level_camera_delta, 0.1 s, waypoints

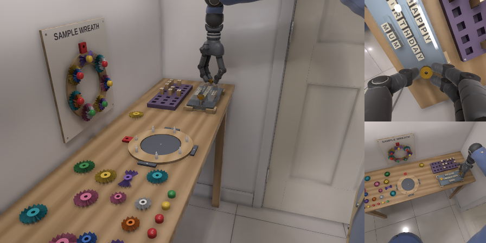R 137 405 1259, 0 100 0, -69 0 73, 24, tips 0 -24 177, 15 22 177, -15 22 177. Base. Camera 478, 0 45 89, 100 0 0

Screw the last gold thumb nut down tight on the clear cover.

R501500500500474500501t500500500i500501500m500500500 B500500500
